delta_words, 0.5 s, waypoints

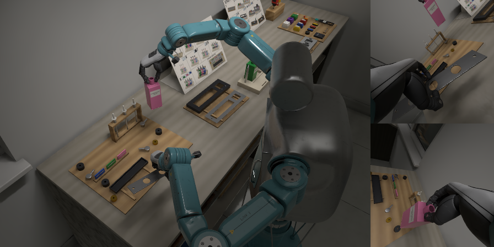R -134 791 1023, 0 100 0, -100 0 4, 16, tips 14 31 124, 24 62 126, 6 62 126. L -79 933 660, 0 100 0, 67 0 -74, 21, tips 16 -22 107, 18 -72 108, 6 -45 63. Base. Camera 1139, 0 72 70, 100 -1 0

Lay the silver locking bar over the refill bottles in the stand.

R away 1 tipaway 0 close 15t502513496i499489497m500497499 L away 1 tipaway 0 close 15t501485495i502515494m500500500 B448372480
